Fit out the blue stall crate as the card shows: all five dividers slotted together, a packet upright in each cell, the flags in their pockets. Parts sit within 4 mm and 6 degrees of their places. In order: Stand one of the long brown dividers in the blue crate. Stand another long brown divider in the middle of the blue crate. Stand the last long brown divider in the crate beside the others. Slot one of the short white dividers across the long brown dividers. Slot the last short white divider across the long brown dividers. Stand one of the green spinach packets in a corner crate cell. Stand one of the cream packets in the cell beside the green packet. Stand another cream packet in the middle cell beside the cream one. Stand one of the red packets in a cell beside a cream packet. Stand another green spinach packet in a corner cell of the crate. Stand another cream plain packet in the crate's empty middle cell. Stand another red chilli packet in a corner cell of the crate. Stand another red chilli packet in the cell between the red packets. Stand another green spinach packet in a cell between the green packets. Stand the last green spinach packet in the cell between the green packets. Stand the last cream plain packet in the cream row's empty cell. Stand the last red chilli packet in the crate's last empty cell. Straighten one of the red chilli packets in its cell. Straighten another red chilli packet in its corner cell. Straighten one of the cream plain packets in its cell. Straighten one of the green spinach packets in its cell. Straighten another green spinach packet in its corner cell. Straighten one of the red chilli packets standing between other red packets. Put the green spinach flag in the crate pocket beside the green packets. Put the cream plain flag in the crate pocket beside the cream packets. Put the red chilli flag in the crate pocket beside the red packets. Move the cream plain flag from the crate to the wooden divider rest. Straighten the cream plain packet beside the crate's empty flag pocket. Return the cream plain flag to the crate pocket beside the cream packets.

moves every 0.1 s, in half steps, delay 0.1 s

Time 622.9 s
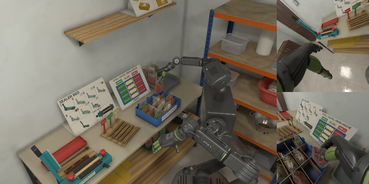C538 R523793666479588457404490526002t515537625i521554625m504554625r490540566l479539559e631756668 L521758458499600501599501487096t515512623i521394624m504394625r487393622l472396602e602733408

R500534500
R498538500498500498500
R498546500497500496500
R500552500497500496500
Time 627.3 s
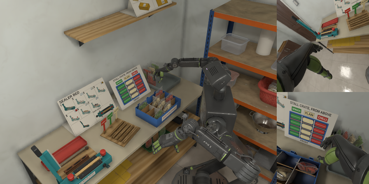C538 R520801683470590469428500570034t515522624i524571625m506572625r490540566l479539559e628755669 L521758458499600501599501487096t515512623i521394624m504394625r487393622l472396602e602733408

R489498533503536495500
R491498535503536495500
R491498535503534495500
R491498535503534495500
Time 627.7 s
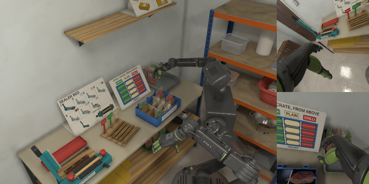C538 R518801691467592479449501586034t515522624i524571625m506572625r490540566l479539559e623755670 L521758458499600501599501487096t515512623i521394624m504394625r487393622l472396602e602733408

R489498533503534493500
R489498533503534493500
R489498533503534495500
R490498533503534495500
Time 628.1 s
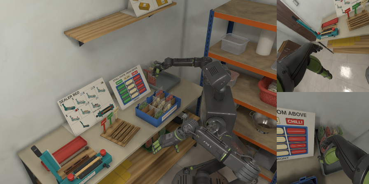C538 R515801699467594490473501596034t515522624i524571625m506572625r490540566l479539559e616755671 L521758458499600501599501487096t515512623i521394624m504394625r487393622l472396602e602733408

R490498533503534493500
R489498535503534493500
R489498535503534495500
R489498535503534495500
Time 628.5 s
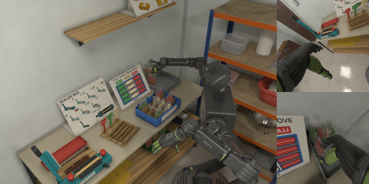C538 R513801707469595499499500600034t515522624i524571625m506572625r490540566l479539559e606756672 L521758458499600501599501487096t515512623i521394624m504394625r487393622l472396602e602733408

R489498533503534493500
R489498533503534493500e442496494
R490498533503534495500e443494491
R490496531503530495500
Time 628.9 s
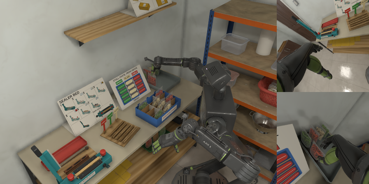C538 R511802716475596508525499597034t515522624i524571625m506572625r490540566l479539559e594756671 L521758458499600501599501487096t515512623i521394624m504394625r487393622l472396602e602733408

R492498528503528495500
R494500522501524496500
R495502515502516498500
R498500509502508500500
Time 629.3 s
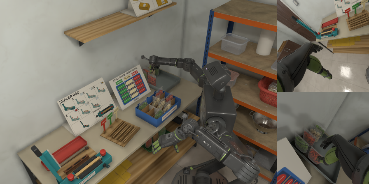C538 R510802722480597513543497590034t515522624i524571625m506572625r490540566l479539559e582756668 L521758458499600501599501487096t515512623i521394624m504394625r487393622l472396602e602733408

hold
hold
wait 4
R502498500
hold
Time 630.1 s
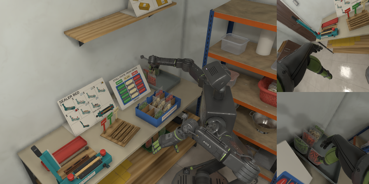C538 R509802723480597514545496589034t515522624i524571625m506572625r490540566l479539559e580756667 L521758458499600501599501487096t515512623i521394624m504394625r487393622l472396602e602733408

R502498498
R502498498
hold
R502500500
R504518497500502500500
R507538496502502498500
R505550497
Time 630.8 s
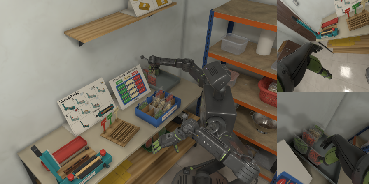C538 R510804722481597515546496589034t515522624i524571625m506572625r490540566l479539559e580757667 L521758458499600501599501487096t515512623i521394624m504394625r487393622l472396602e602733408

R502552500
R500544498
R502534498
R502518500
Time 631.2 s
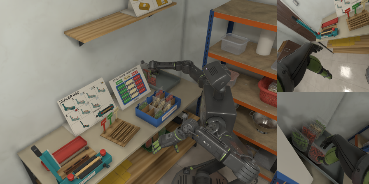C538 R510815722482597515546495589034t515522624i524571625m506572625r490540566l479539559e580760667 L521758458499600501599501487096t515512623i521394624m504394625r487393622l472396602e602733408

hold
hold
hold
hold
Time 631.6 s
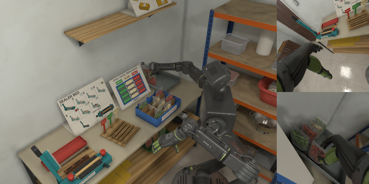C538 R511818722482597515546495589034t515522624i524571625m506572625r490540566l479539559e580761667 L521758458499600501599501487096t515512623i521394624m504394625r487393622l472396602e602733408

R500498498t500506500i497493500m498493500
Rt500518500i498493501m497492502
Rt500518500i499493501m498492502
Ri500492500m499490499
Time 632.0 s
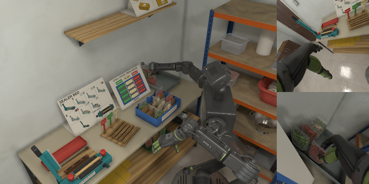C538 R510818722482597515546495589018t515532625i522566626m504565626r490540566l479539559e579761667 L521758458499600501599501487096t515512623i521394624m504394625r487393622l472396602e602733408

Ri499491499m500488497
Ri499490499
Ri499491498m501493498
hold
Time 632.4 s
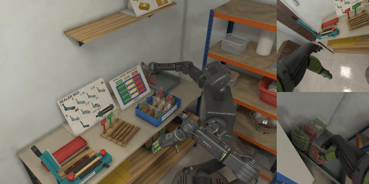C538 R510818722482597515546495589005t515537625i521558626m503556625r490540566l479539559e579761667 L521758458499600501599501487096t515512623i521394624m504394625r487393622l472396602e602733408

hold
hold
R502472500
R502444498
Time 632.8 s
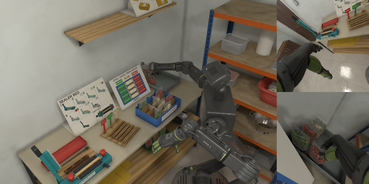C538 R510818722482597515546495589003t515537625i521555625m504555625r490540566l479539559e579761667 L521758458499600501599501487096t515512623i521394624m504394625r487393622l472396602e602733408

R503422495500498500500e509472506
R506414491500494500500e520466510
R513428473500482500500
R519450455500470500500
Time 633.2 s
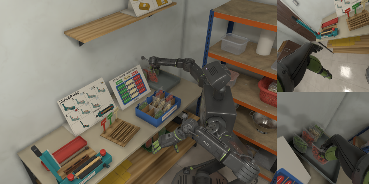C538 R511801721481597514542495590001t515538625i521554625m504555625r490540566l479539559e582756668 L521758458499600500599501487096t515512623i521394624m504394625r487393622l472396602e602733408

R522464450500466500500
R520468449498464500500
R520472449498462500500
R520472449500464500500
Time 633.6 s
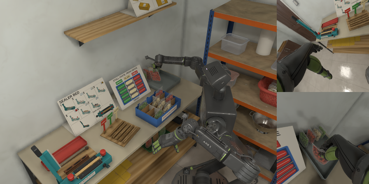C538 R515794709478597509517495598001t515538625i521554625m504555625r490540566l479539559e596754671 L521758458499600501599501487096t515512623i521394624m504394625r487393622l472396602e602733408

R520472447500464500500
R520472447498464500500
R520472449498464500500
R518472449498464500500
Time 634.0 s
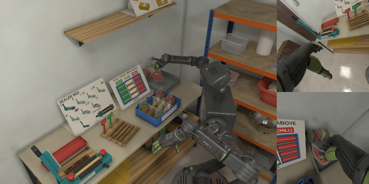C538 R520788698476597503490495599001t515538625i521554625m504555625r490540566l479539559e609754672 L521758458499600501599501487096t515512623i521394624m504394625r487393622l472396602e602733408

R518472449500462500500
R518472449500464500500
R518472449498464500500
R518472449498464498500
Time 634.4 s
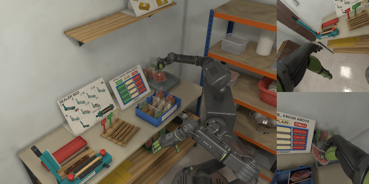C538 R524782686476597496463494593001t515538625i521554625m504555625r490540566l479539559e619755671 L521758458499600501599501487096t515512623i521394624m504394625r487393622l472396602e602733408

R518474449500464498500
R518474449500464500500
R518484449498464500500
R518494449498464500500
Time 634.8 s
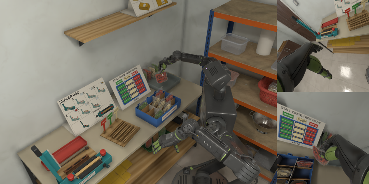C538 R528776675478597490439495579001t515538625i521554625m504555625r490540566l479539559e626755670 L521758458499600501599501487096t515512623i521394624m504394625r487393622l472396602e602733408

R518498449500464500500e527510490
R516498450500462500500e523514493
R516502450498462500500
R516512452498466500500
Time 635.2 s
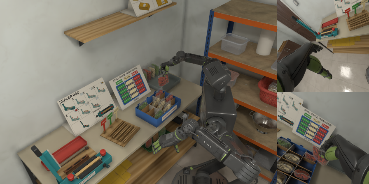C538 R532776663482597484419494559001t515538625i521554625m504555625r490540566l479539559e631757668 L521758458499600501599501487096t515512623i521394624m504394625r487393622l472396602e602733408

R511538463500476498500
R506564478500486498500
R502566491
R500552498500498500500
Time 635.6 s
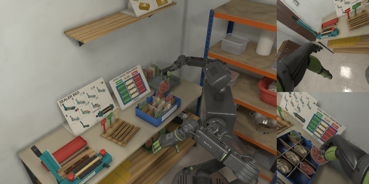C538 R535786656485597481411495545001t515538625i521554625m504554625r490540566l479539559e637758666 L521758458499600501599501487096t515512623i521394624m504394625r487393622l472396602e602733408

R498528500
hold
hold
hold
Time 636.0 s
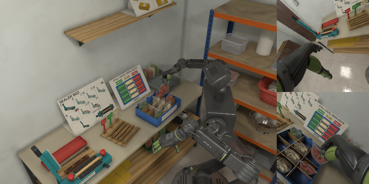C538 R535792656485597481411495545001t515538625i521554625m504554625r490540566l479539559e639758665 L521758458499600501599501487096t515512623i521394624m504394625r487393622l472396602e601733408

hold
hold
R498500500
R496500501
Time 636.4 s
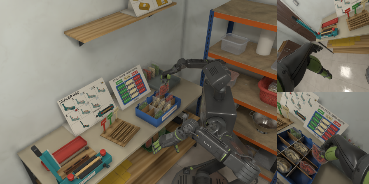C538 R535792657485597481411495545001t515538625i521554625m504554625r490540566l479539559e639758665 L521758458499600501599501487096t515512623i521394624m504394625r487393622l472396602e601733408

hold
hold
hold
R498500498498494498500
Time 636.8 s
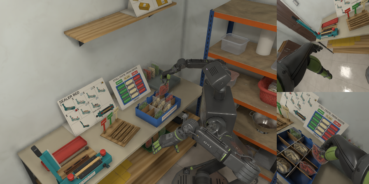C538 R534792657485597481411495545001t515538625i521554625m504554625r490540566l479539559e638758665 L521758458499600501599501487096t515512623i521394624m504394625r487393622l472396602e601733408

R495502497495490495500
R495504495494488493500
R493504495495488495500
R493502497495488495500
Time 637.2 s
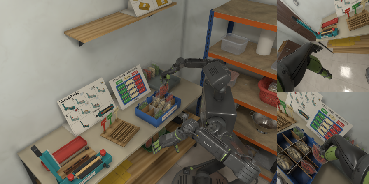C538 R534793656490597476408500538001t515538625i521554625m504554625r490540566l479539559e637757666 L521758458499600501599501487096t515512623i521394624m504394625r487393622l472396602e602733408

R495502497494488493500
R495502495494488493500
R495504495494488493500
R497504496495488495500
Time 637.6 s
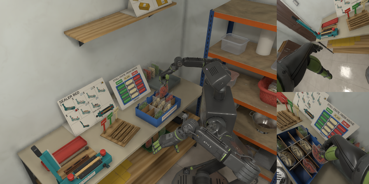C538 R533793655497596472405505529001t515538625i521554625m504554625r490540566l479539559e633757667 L521758458499600501599501487096t515512623i521394624m504394625r487393622l472396602e602733408

R497502496497490495500
R497500496497494496500
R498500498
hold
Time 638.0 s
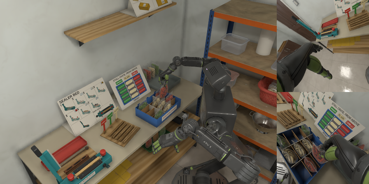C538 R533794654501595469403509523001t515538625i521554625m504554625r490540566l479539559e631756668 L521758458499600501599501487096t515512623i521394624m504394625r487393622l472396602e602733408

hold
hold
hold
hold
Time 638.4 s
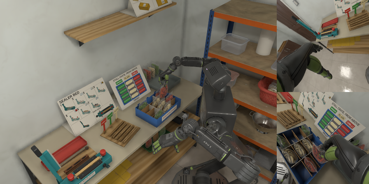C538 R533794654501595469403509523001t515538625i521554625m504554625r490540566l479539559e631756668 L521758458499600501599501487096t515512623i521394624m504394625r487393622l472396602e602733408

R500500500
hold
hold
hold
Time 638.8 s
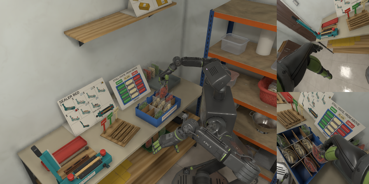C538 R533794654501595469403509523001t515538625i521554625m504554625r490540566l479539559e631756668 L521758458499600501599501487096t515512623i521394624m504394625r487393622l472396602e601733408

hold
hold
hold
hold
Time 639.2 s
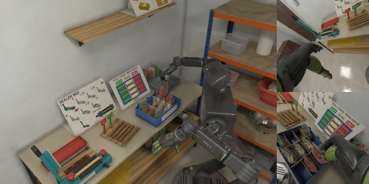C538 R533794654501595469403509523001t515538625i521554625m504554625r490540566l479539559e631756668 L521758458499600501599501487096t515512623i521394624m504394625r487393622l472396602e601733408

R499504506500498498500
R499510513
R498514509500498498500
R499518504498500498500
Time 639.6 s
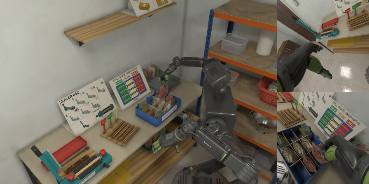C538 R533796656503595469403510522001t515538625i521554625m504554625r490540566l479539559e631756668 L521758458499600501599501487096t515512623i521394624m504394625r487393622l472396602e601733408

R498524500497500496500
R498532500497500496500
R499542504493502497500e500506498
R502552508490502500500e502506498
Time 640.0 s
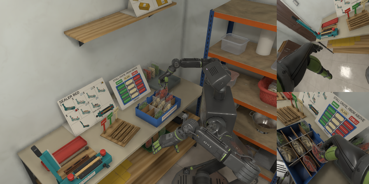C538 R533802656505594466403513522000t515538625i521553624m504554624r490540566l479539559e630756668 L521758458499600501599501487096t515512623i521394624m504394625r487393622l472396602e602733408

R504558509488500502500e504506497
R504560509489500504500
R504552507491500504500
R505538503495500503500
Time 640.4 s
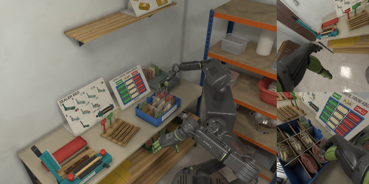C538 R534815658503591458403513521000t515538625i521554625m504554625r490540566l479539559e630757668 L521758458499600501599501487096t515512623i521394624m504394625r487393622l472396602e602733408

R502520502t500503499
hold
hold
hold
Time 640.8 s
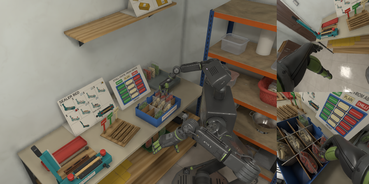C538 R534819658502590457403512521000t515538625i521553624m504553624r490540566l479539559e630757668 L521758458499600501599501487096t515512623i521394624m504394625r487393622l472396602e602733408

hold
hold
hold
hold
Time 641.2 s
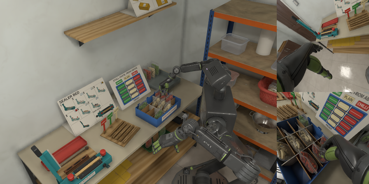C538 R534819658502590457403512521000t515539625i521553624m504553624r490540566l479539559e630757668 L521758458499600501599501487096t515512623i521394624m504394625r487393622l472396602e602733408

hold
hold
hold
hold
hold
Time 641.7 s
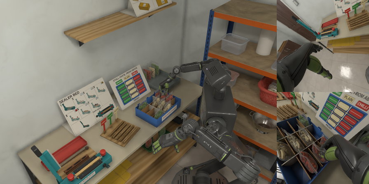C538 R534819658502590457403512521000t515539625i521553624m504553624r490540566l479539559e630757668 L521758458499600501599501487096t515512623i521394624m504394625r487393622l472396602e602733408

hold
hold
hold
hold
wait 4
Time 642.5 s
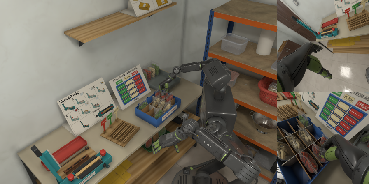C538 R534819658502590457403512521000t515539625i521553624m504553624r490540566l479539559e630757668 L521758458499600501599501487096t515512623i521394624m504394625r487393622l472396602e602733408

hold
hold
hold
hold
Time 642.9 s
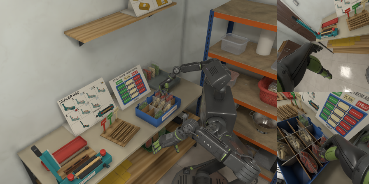C538 R534819658502590457403512521000t515538625i521554625m504553624r490540566l479539559e630757668 L521758458499600501599501487096t515512623i521394624m504394625r487393622l472396602e602733408

hold
hold
hold
hold
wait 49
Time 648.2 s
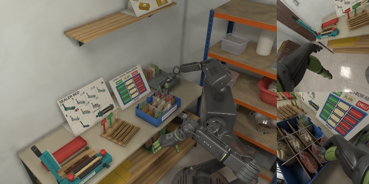C538 R534819658502590457403512521000t515538625i521554625m504553624r490540566l479539559e630757668 L521758458499600501599501487096t515512623i521394624m504394625r487393622l472396602e602733408

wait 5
Rt500500499i501499500m500501500
R498500498498500500500t499486499i504516500m503517501
Rt499480499i504522500m504524501
R500498498t499481499i504522499m502517501
R500492500t500493500i502515499m500505500
R498468500t500501500i499501500m499498500
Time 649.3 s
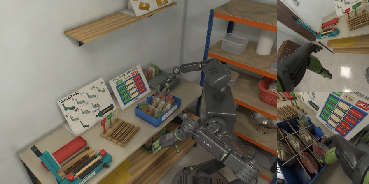C538 R534819658502590456403512521037t515521624i525574625m507573625r490540566l479539559e630757668 L521758458499600501599501487096t515512623i521394624m504394625r487393622l472396602e602733408

R498442500i498494501
R497422505500506500500
R492418512502514500500
R486446521502524500500i500498500
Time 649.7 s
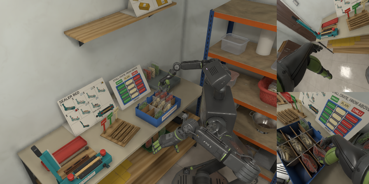C538 R534808659501590456403512523035t515522624i524573625m506571625r490540566l479539559e632757668 L521758458499600501599501487096t515512623i521394624m504394625r487393622l472396602e602733408

R481478528500532500500
R480494533500536500500
R480498533502536500500
R480498531504536499500
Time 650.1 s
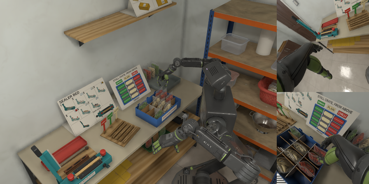C538 R530801665491590458411512544034t515522624i524571625m506571625r490540566l479539559e632756668 L521758458499600501599501487096t515512623i521394624m504394625r487393622l472396602e602733408

R480496531504536499500
R482496530502536500500
R482496532502536502500e486504501
R480496533502536502500
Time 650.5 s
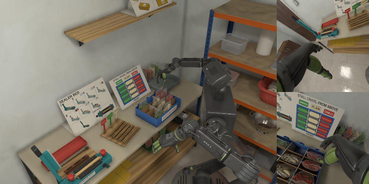C538 R526800672481591463426511567034t515522624i524571625m506571625r490540566l479539559e630755668 L521758458499600501599501487096t515512623i521394624m504394625r487393622l472396602e602733408

R480496531502536500500
R482496530502536500500
R479496529502536500500
R480496531502536500500
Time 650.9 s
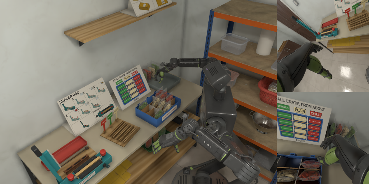C538 R522800680471591471447510584034t515522624i524571625m506571625r490540566l479539559e626756670 L521758458499600501599501487096t515512623i521394624m504394625r487393622l472396602e601733408

R480496531502536500500
R479496529504536499500
R479496529504536499500
R481496528502536500500
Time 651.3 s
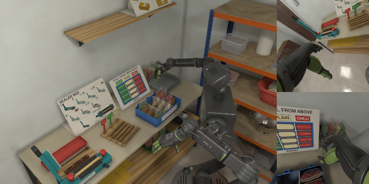C538 R517799687465592481472509596034t515522624i524571625m506571625r490540566l479539559e618755671 L521758458499600501599501487096t515512623i521394624m504394625r487393622l472396602e601733408

R481496528502534500500
R483500524502530500500
R488502519502524500500
R494502509502514500500
